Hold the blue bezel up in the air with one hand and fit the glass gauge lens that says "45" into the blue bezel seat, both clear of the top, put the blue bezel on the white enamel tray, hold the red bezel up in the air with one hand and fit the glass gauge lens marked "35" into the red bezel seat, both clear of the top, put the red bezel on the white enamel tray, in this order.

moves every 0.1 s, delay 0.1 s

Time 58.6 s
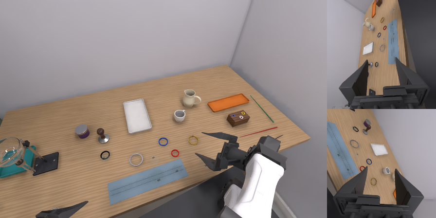C547 R532631328437542565530436571075 L446642278546554570536561430075

hold
R501501501501497496500 L500496504503502503500
R502503504502493490500 L501491511508504509500
R503506506503488485500 L502486518512507514500
R504508508504484479500 L502479525518510519500
R505509511507482475500 L503472531523512522500
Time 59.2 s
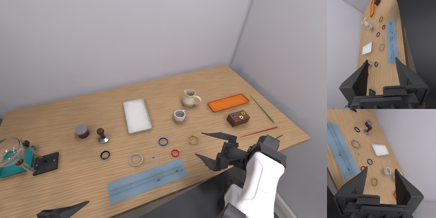C547 R531631328435544562526437573075 L447643278546555569533561428075

R506512512508481473497 L502468535527512524500
R507514513509480472500 L503469536528513525500
R508515515509480473500 L504471537528512525500
R508516517510480473497 L505473538527512525500
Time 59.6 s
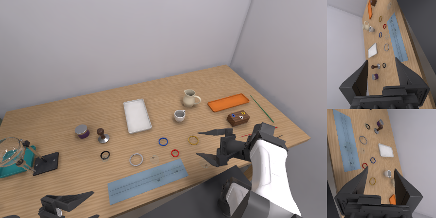C547 R530633329433553551502432574072 L448639284545554571514574435075

R508516518510480473500 L505474540527512525500
R507517520511479474497 L506475541527511525500
R507516522512479474500 L506475543528511525500
R506517525513479475500 L507475543529511525500
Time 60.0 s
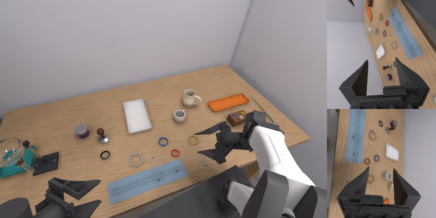C547 R531638333436565540472431567066 L450636293543549575490586450075

R506517527513479475500 L508476544529511525500
R504517528514479476500 L509476545529510525500
R503516530514479476500 L511477546528510525500
R502516531514479477500 L512478547528509525500
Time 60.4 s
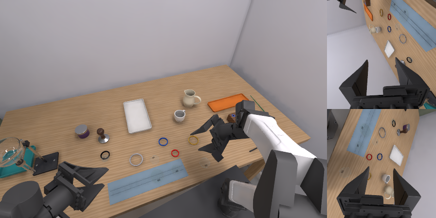C547 R530642338441574532448434554066 L453633303542544579468589468075

R500516533515479478500 L513479548528508524500
R499517535515479478500 L514481548528508524500
R497517536515478479500 L514483548528508524500
R494516537516478479500 L516483548529507524500
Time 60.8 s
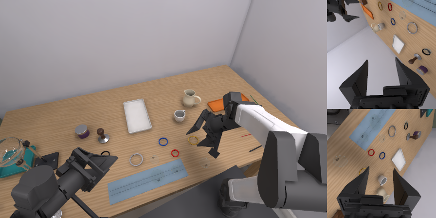C547 R528647343447580528430440539066 L457632312542538583451586486075

R492516538516478479500 L517484548529507524500
R489516538517478480500 L519484548529506524500
R487516538517478480500 L520485548529505524500
R485517538517478481500 L521486548529505524500
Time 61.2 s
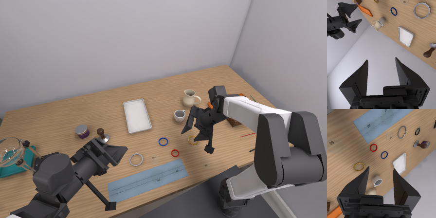C547 R525651350455585526415450518066 L461632323542530586434575505075

R483517538517478481500 L523487548529504524500
R480517538517478482500 L524489546529503524500
R477516538517478482500 L524491544529502523500
R474517538517478482500 L525492542529502523500
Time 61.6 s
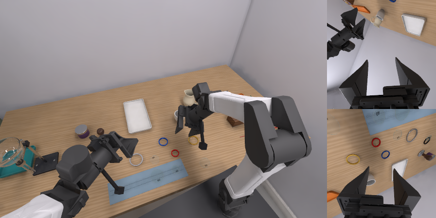C547 R519658357464589526407464491066 L469633335541520589420555525075

R472518537518478483500 L526494540529501523500
R469521535518478483500 L526494538529500522500
R467523533518478484500 L527494534528500521500
R464529532518478484500 L524493528526499519500
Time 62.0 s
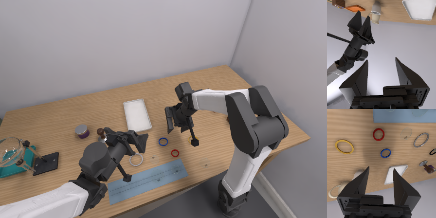C547 R510664364471591530407480469066 L476636344541510590413532536075

R461535531519478484500 L520493524523498516500
R466540525516481486500 L514491518519498512500
R478543516512485489500
R489537511509491492500 L504488510
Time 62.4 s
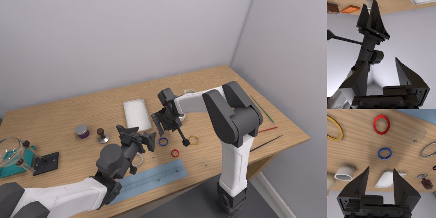C547 R500674368477591534414497450066 L482638349541502591410513541075

R497528510507495495500
R500519508
hold
hold
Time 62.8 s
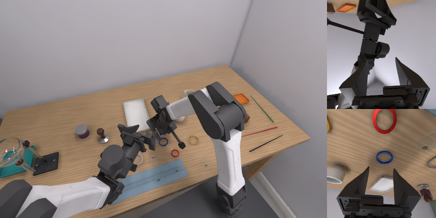C547 R498681370479590538416503445066 L482636350540498591409509540075

hold
R502510498 L504495505503499500500
hold
hold
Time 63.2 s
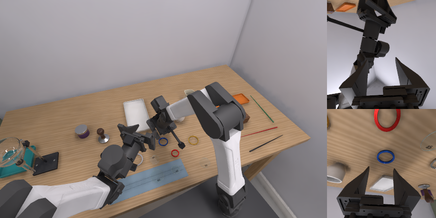C547 R498681371478589539416504445066 L482636350540498592409508540075

L505496504
L505496504
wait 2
R502515490496499498500
R500521480491499499500
R500527475488499498500
R501530473487499498500
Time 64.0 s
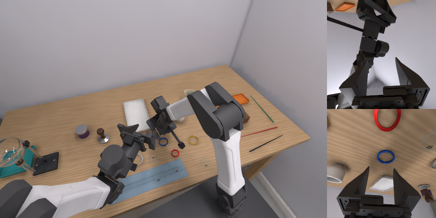C547 R498682371478590538416503445066 L482636350540498592409508540075

R503530473487499497500
R505529475489500496500
R505524479491500496500
hold
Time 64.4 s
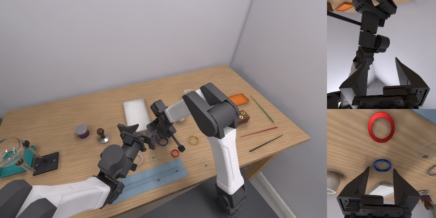C547 R498688367480593531417500445066 L482636350540498592409508540075

hold
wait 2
R503515485493500498497
hold
R503515484493500498497
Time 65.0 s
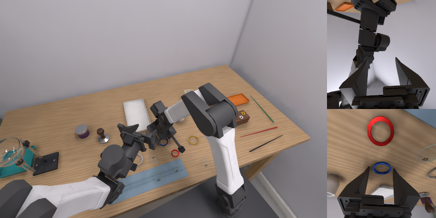C547 R499689367480593531417501445064 L482636351540498592409508540075

R503515484493500498497
R503515484493500498497
R503515484493500498497
R503515484493500498497
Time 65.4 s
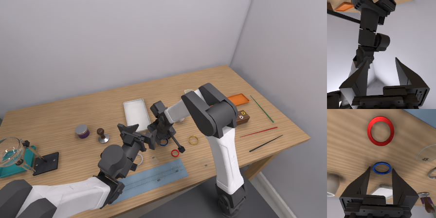C547 R498689367480593531417501445059 L482636351540498592409508540075

R503515484493500498497
R503515484493500498497
R503515484493500498497
R503515484493500498497
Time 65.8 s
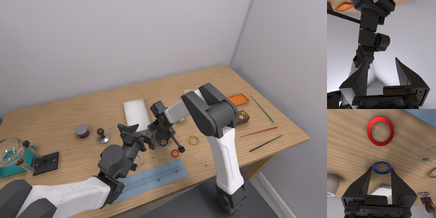C547 R498689367480593531417501445054 L482636351540498592409508540075

R503515484493499498497
R503515484493499498497
R503515484493499498497
R503515484493499498497
hold
R502512486494499499497
R496499494497499501497
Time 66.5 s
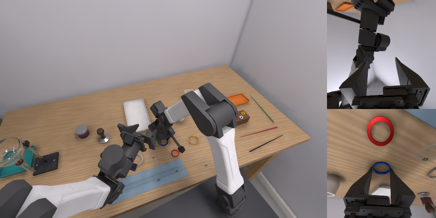C547 R498689367480593531417501445049 L482636351540498592409508540075

R492482501500499502497
R490462505501499503497
R489441506
R488421508502499503497
R487407507503497504500
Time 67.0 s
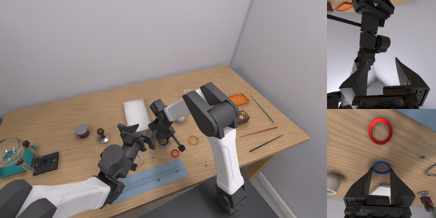C547 R498681367480593531417501445049 L482636350540498592409508540075

R488406499502494503500
R490412487500490500500
R489421475497485498500
R485427467495480496500
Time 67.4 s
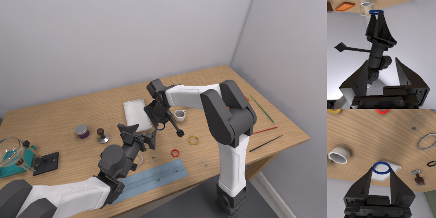C547 R493655371475590536419501441049 L482636351540498592409508540075

R480430462494476496500
R477430458494473497500
R478431453494471497500
R482435449494471497500
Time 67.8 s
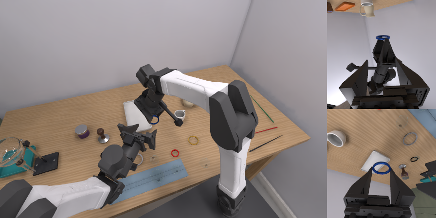C547 R486639365471591530430501428049 L482636351540498592409508540075

R488443448494473496500
R494453452494476496500
R499465460495481496500
R503476470495486496500
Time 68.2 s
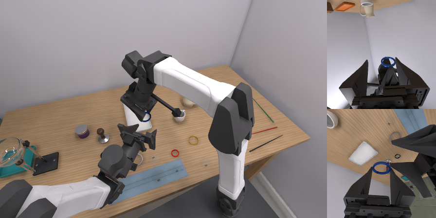C547 R479622353465592520450500413049 L482636351540498592409508540075

R505486479
hold
hold
R500496493498496500500
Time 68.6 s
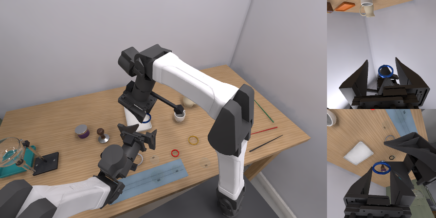C547 R481620349467593516454499411049 L482636351540498592409508540075

R498496494
hold
hold
R496496495499497502500 L501489505506498500497
R495497495498498503500 L498482506509497500500
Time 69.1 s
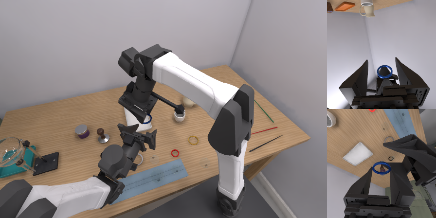C547 R481620349467593515455499411049 L482636351540498592409508540075

R494497493497497504500 L495474507513496500497
R493497493496497504500 L494469507515495499496
R493497493 L495466506516495498500
L496466505515496497500
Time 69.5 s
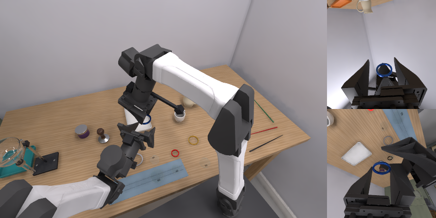C547 R480620348466593513456496410049 L481632352538491592408506538068

L498472504512497497500
hold
R497497497
hold
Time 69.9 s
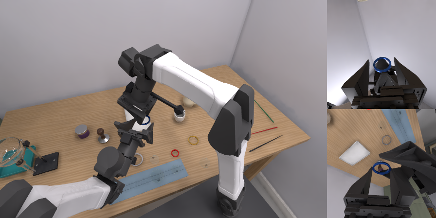C547 R480620347465593512457495410049 L480626352535483592407505537068

hold
hold
hold
L501493502504499499497
hold
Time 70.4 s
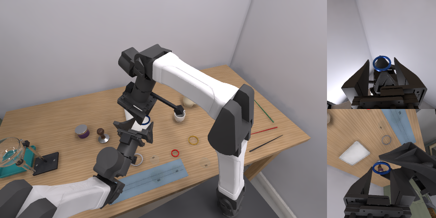C547 R480620347464593511457495410049 L480625352535482592407505536068

L501493502503499499497
L501494502503499500500
L501496502502499500497
hold
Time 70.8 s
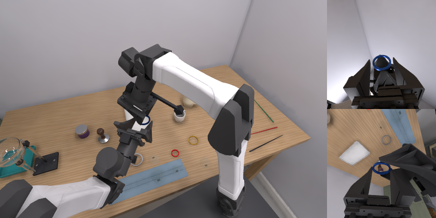C547 R480620347464593511457495410049 L480625352535481592407505536062

L501496502502499500497
hold
L501496502502499500497
hold
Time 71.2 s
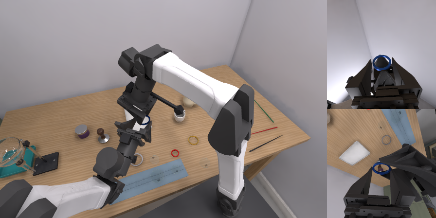C547 R480620347464593511457495410049 L480625352535481592407505536056

L501496502502499500497
hold
L501496502502499500497
hold
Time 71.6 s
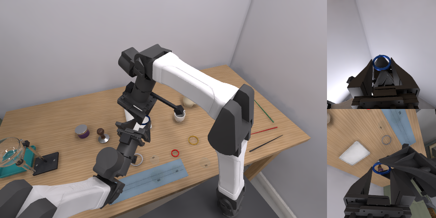C547 R480620347464593511457495410049 L480625352535481592407505536050

L501496502502499500497
hold
R497497498499498501509
hold
hold
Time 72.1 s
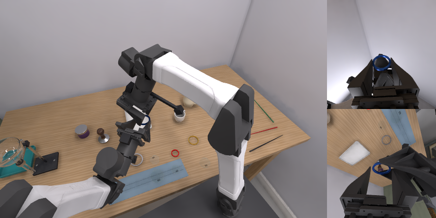C547 R480620347464593511457495410058 L480625352535481592407505536049

hold
L501503502499499501500
L502517502494500504500
L497532502488499507500
L489548504482497510500
L473551509480494510500
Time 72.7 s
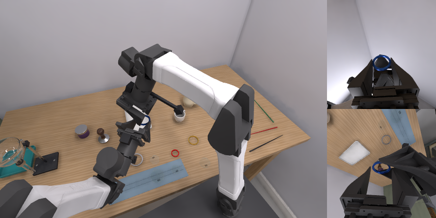C547 R480619347464593511457494410058 L480627352535484592407504536049

L453544516483490508500
R498504499499501499500 L432532523487485505500
R500515501499504496500 L417521526492482503500
R502530500499509493500 L413514524495481502500
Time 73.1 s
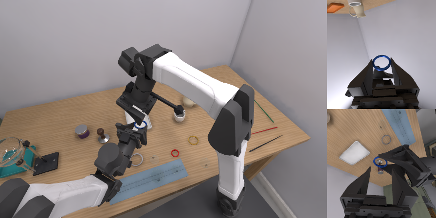C547 R480619347464593511457494410058 L469636357528498596404502528049

R506548499497514488500 L415510520496482501500
R508565497496518484500 L421508514497484501500
R507573497497519484500 L427508510497485501500
R503579500499519486500 L438507505497488500500
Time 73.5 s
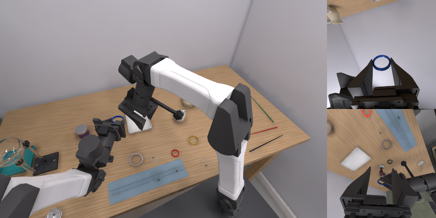C547 R482630346475596511448496415058 L445637363510500599401502510049

R500583502501516489500 L453507502497491500500
R497584505502512493500 L470507499497494500500
R493582507 L484507497
R493581507
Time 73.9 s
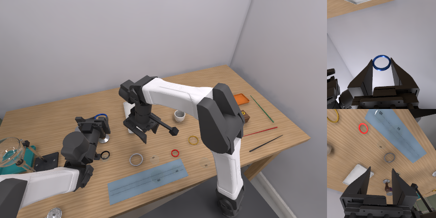C547 R485649344488599509438500421058 L431638365501500600400502501049

R494581504
R496577502
R498569500505502503500
R498557501
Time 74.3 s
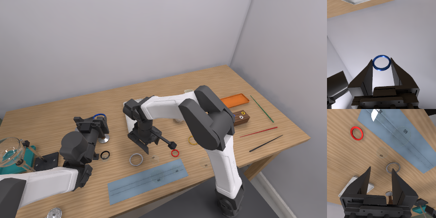C547 R486673343491599509435501424058 L430638365500500600400502500049

R497542502
R495527503
R494517504
hold
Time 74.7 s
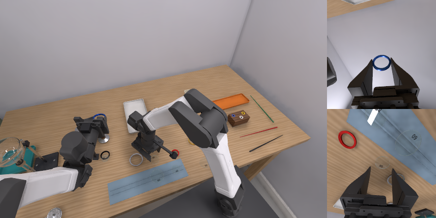C547 R487683343490599511435502424058 L430638365500500600400502500049

hold
hold
hold
hold
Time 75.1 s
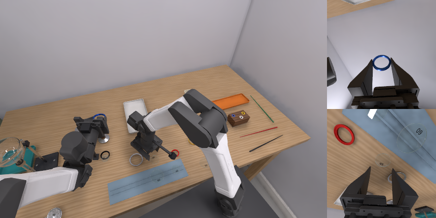C547 R485684344486598514435502424058 L430638365500500600400502500049

hold
R502513492497500498500
R502517487494499498500
R503521485493499497500
R504523485493499496500
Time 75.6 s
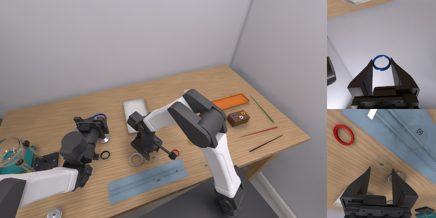C547 R486686343487598512435501424058 L430638365500500600400502500049

R505522485493499496500
R505520487494499496500
R504516489
hold
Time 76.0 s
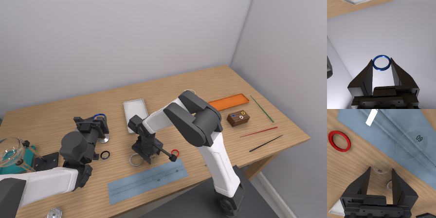C547 R487689342490599509435500424058 L430638365500500600400502500049

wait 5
R503514490496499498497
hold
R503514490496499498497
hold
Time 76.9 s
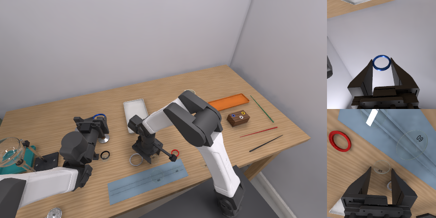C547 R487689342490599510435501424053 L430638365500500600400502500049

R502514489495499498497
hold
R502514489495499498497
hold
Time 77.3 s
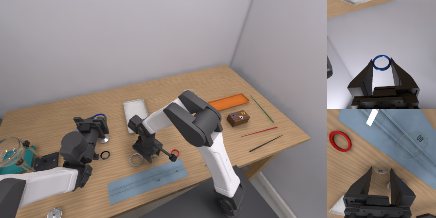C547 R487689342490599509435501424048 L430638365500500600400502500049

R502513489495499498497
hold
R502513489496499498497
hold
R502514489496499498497 L497506497
hold
R499505492496500499497
R494490497498500502500
R491470501499499503500
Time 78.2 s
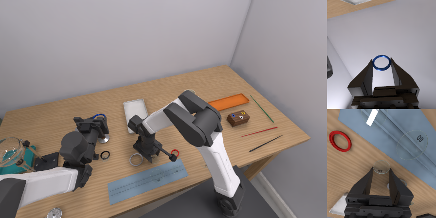C547 R487689342490599510435501424044 L430638365500500600400502500049

R489448503499497504497
R486427509500496505500
R482410516502494508500
R481404519502492509500
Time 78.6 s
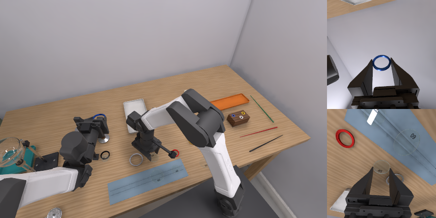C547 R484677344488599509436499423044 L430638365500500600400501500049

R485406515500490509500
R491411509498489507500
R498413504498488506500
R503411498498487506500 L507506496497501500500
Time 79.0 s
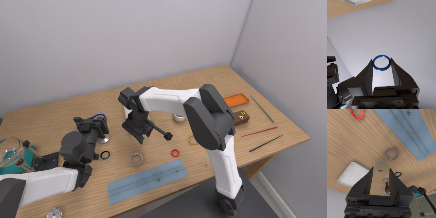C547 R477655350478597512442497419044 L430638365500500600400501500049

R506408494499486507500 L524507495497505500500
R510408491499486508500 L543509492496509500500
R513414488500487508500 L562512488495513501500
R517429485499488506500 L576513484494516501500
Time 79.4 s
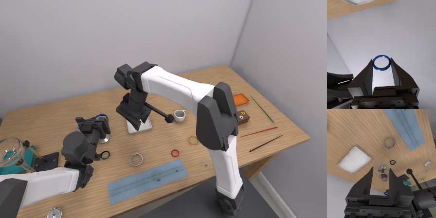C547 R475632352469594512451495413044 L435638365504501600400501504049

R518447484498490504500 L581515481494517501500
R516465485 L579514478494516501500
R513478488 L577513475495516501500
L571511475496515501500
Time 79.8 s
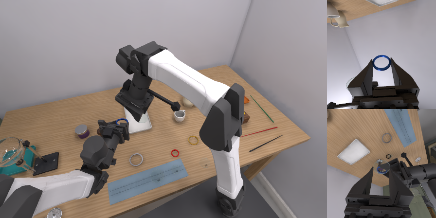C547 R478618350465593509458493409044 L461640358522504597403501522049

L563510477496513501500
L549509481497510501500
L535508486497507501500
L522507492
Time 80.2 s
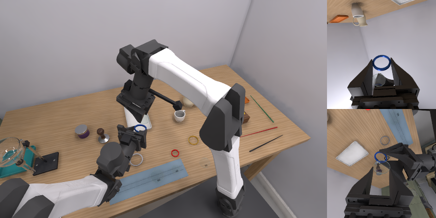C547 R480618348466594507459492409044 L477641352534506594406501534049

hold
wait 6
R501491500502498502500 L503489504505500499500
R501493501502497502500 L503474506512500497500
R501493501502496502500 L503463507516500496500
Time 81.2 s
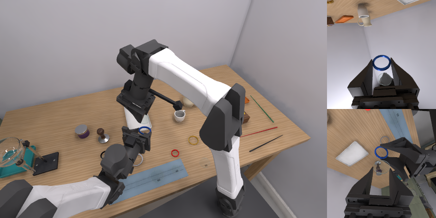C547 R480618348466594506459492409044 L479641350536506593407501536049

R501494502503496502500 L503454508520500494500
L503451506521500493500
R501493501502497502500 L502453505520500493500
L502462503516500494500
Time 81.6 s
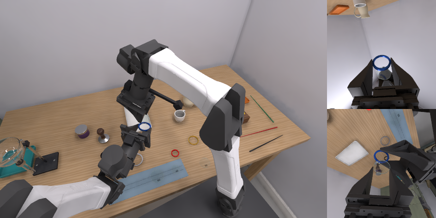C547 R480618348466594507461492408044 L480633352536493593407501536049

L502472502512500496500
hold
hold
hold
